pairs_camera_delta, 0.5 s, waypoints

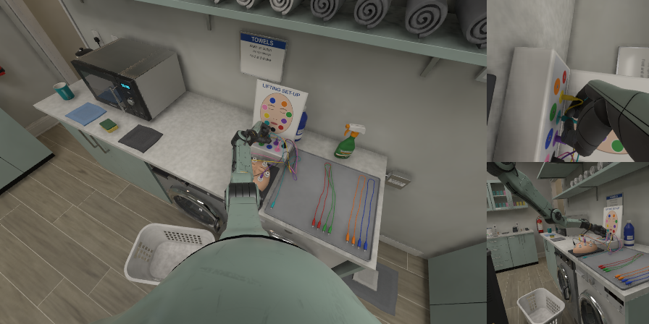R 143 -131 1074, 80 23 55, -16 -81 57, 0, tips 20 45 129, 24 68 132, 8 54 76, -13 52 68. Base. Camera 871, 0 -61 -80

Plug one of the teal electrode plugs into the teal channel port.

position x=-1 y=+3 z=+4 rotation rx=-0.4 ry=+0.0 rz=+0.0 grip=+1 thumb thumb_x=+6 thumb_y=+22 thumb_z=-13 index index_x=+5 index_y=-23 index_z=-16 middle middle_x=+0 middle_y=+0 middle_z=+0 ring ring_x=+0 ring_y=+0 ring_z=+1 | base forward=+0 left=+0 turn_left=+0.0
